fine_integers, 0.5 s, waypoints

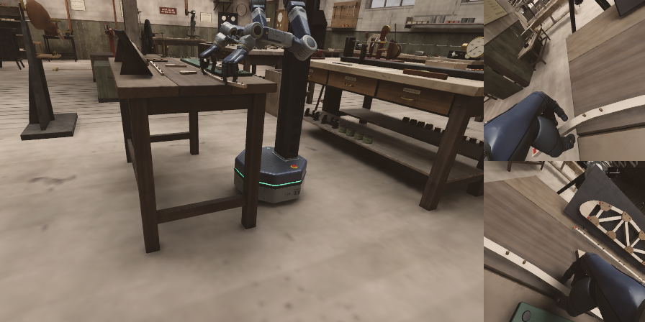R 529 140 876, -1 0 -100, 99 -12 -1, 10, tips 15 29 124, 15 65 125, 6 44 74, -10 40 66, -21 39 59. L 527 445 876, 0 0 -100, -95 -32 0, 15, tips 15 -25 124, 16 -67 126, 6 -43 75, -10 -40 66, -22 -39 59. Base. Camera 1023 1653 1067, -39 -83 -40, -91 41 5
52937,13953,87572,-23522,-20788,80,1042,1486,2908,12397,1506,6522,12536,633,4377,7382,-1003,3991,6591,-2149,3866,5920,52715,44534,87590,25483,-18344,-13,1496,1519,-2504,12424,1554,-6666,12556,611,-4334,7452,-977,-4005,6567,-2154,-3924,5946,0,0,0

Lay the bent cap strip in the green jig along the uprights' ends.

52938,13953,87582,-23522,-20789,79,80,1496,3454,12403,1647,5557,12550,621,4337,7456,-1010,4012,6551,-2090,3884,5902,52715,44542,87605,25485,-18344,-11,330,1526,-3273,12431,1661,-5629,12574,605,-4329,7501,-981,-3997,6586,-2113,-3906,5949,-6,8,2
